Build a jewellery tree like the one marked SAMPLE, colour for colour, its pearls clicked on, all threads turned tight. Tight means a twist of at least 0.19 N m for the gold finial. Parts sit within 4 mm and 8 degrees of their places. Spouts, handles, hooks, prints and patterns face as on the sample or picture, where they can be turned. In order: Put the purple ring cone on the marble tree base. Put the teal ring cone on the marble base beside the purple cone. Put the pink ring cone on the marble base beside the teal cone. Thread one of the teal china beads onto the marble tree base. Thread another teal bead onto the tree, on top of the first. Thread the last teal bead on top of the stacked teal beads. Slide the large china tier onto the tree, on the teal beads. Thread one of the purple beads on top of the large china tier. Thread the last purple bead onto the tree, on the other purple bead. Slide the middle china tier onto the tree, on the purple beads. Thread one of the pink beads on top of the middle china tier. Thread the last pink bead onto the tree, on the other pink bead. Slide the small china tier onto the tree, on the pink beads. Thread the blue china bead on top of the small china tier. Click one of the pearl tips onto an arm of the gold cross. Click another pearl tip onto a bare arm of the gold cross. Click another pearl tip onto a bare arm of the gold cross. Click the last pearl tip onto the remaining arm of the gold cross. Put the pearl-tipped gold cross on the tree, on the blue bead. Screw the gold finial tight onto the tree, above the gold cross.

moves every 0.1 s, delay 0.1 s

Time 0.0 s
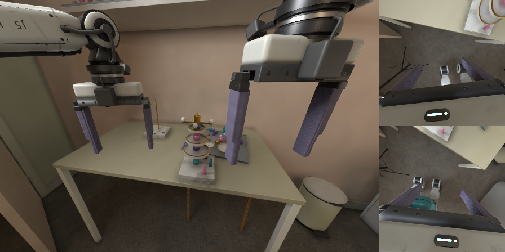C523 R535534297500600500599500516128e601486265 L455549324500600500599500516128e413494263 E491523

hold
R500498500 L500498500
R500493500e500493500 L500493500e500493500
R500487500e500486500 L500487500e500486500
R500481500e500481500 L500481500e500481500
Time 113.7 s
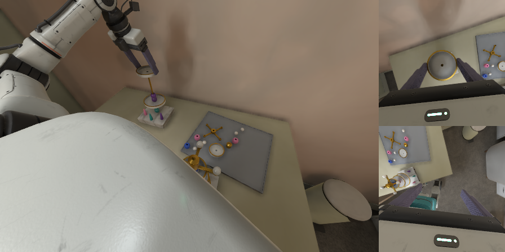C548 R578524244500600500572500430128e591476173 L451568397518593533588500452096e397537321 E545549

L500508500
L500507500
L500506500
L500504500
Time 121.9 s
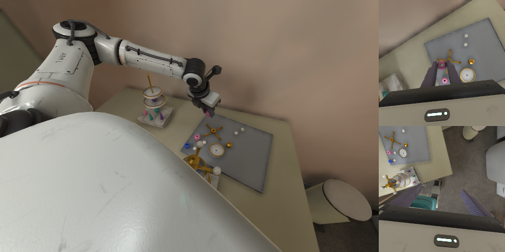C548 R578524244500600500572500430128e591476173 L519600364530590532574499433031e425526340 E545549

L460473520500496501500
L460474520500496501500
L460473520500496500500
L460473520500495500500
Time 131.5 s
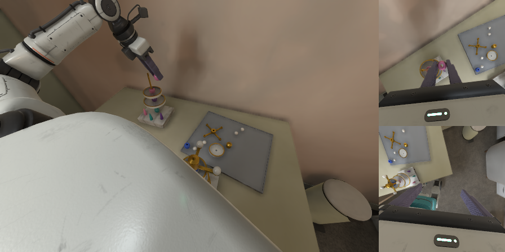C548 R578524244500600500572500430128e591476173 L461567389529590533575500434030e394537318 E545549

L474495521501491500500
L483500514501494501500
L492500507
hold
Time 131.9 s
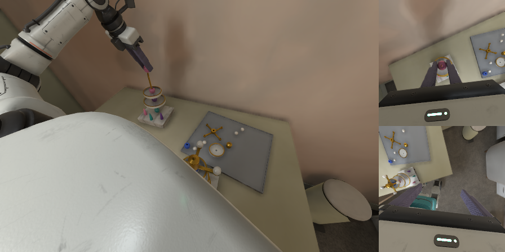C548 R578524244500600500572500430128e591476173 L451565397525590536582500443030e394537318 E545549

L500500500
hold
hold
L501503500
L501507500e500504499
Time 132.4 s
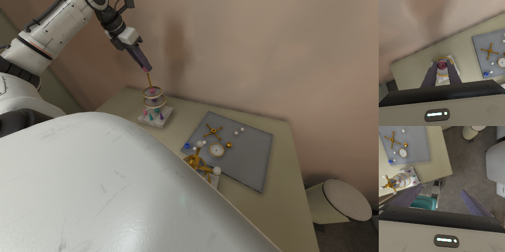C548 R578524244500600500572500430128e591476173 L451565397525590536582500443030e394537318 E545549

L501511499e499507497
L500515499e497504496
L500524500e495504493
L500533500e494504492
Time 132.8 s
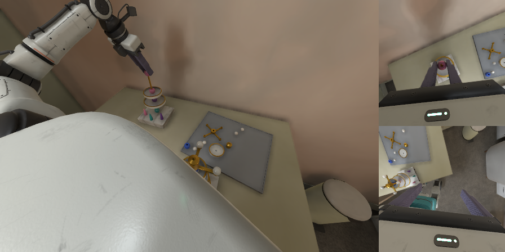C548 R578524244500600500572500430128e591476173 L451573397525590536582500443030e393539316 E545549

L500533500
L500530500
L500523500
L500515500500500500510
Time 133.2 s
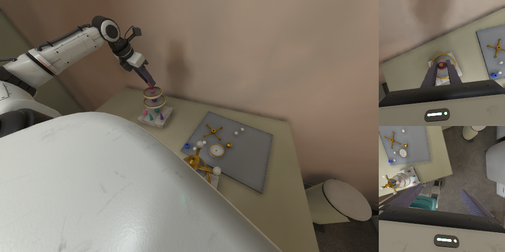C548 R578524244500600500572500430128e591476173 L451585397525590536582500443030e391540313 E545549

L500508500
L500503500
hold
hold
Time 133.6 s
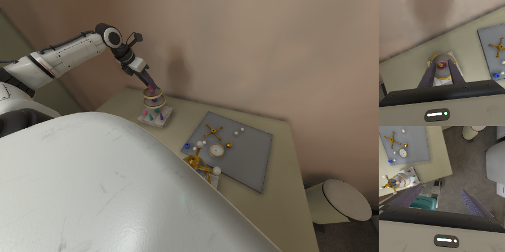C548 R578524244500600500572500430128e591476173 L451589397525590536582500443040e390540313 E545549

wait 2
L497494495
L494487489
L497483477498500501500
L505483467497501502500
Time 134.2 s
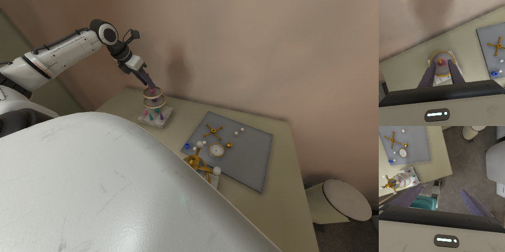C548 R578524244500600500572500430128e591476173 L449585393525590536582500443040e389541311 E545549

L519495464496502503500e500504499
L532510465495502503500
L539519469494502504500
L541523471494502504500
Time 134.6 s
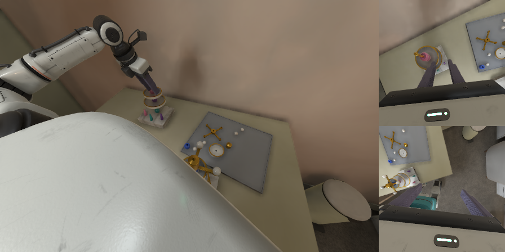C548 R578524244500600500572500430128e591476173 L462587377520594529581501441040e390541312 E545549

L541524472495502503500
L541524472495502503540
L541523473495502503540
L541523474495502503540
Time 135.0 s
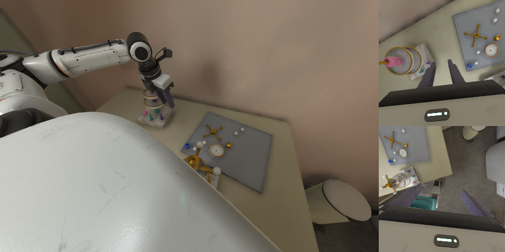C548 R578524244500600500572500430128e591476173 L478596366516596522579501439040e396537320 E545549

L541524473495502503540
L541523473495503503540
L540523473495503503530
L540523474495502503500
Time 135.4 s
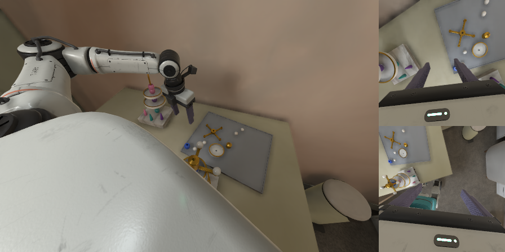C548 R578524244500600500572500430128e591476173 L496606354511598515577500436080e411533334 E545549

L541523474495502503500e552497522
L541523473495502504500e554497518
Re499503500 L540523473496502503500
L540522474496502503500
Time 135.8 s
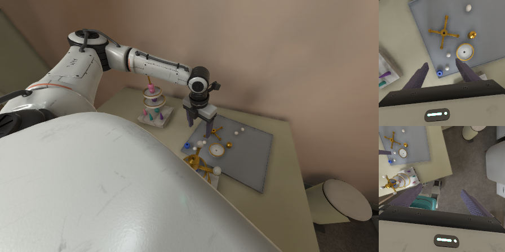C548 R578523244500600500572500430128e591475173 L514615343506600507575501434090e434530344 E545549

L539521475496502503500
L535521477496502503500
L527515482497501502500
L518509488498501501500
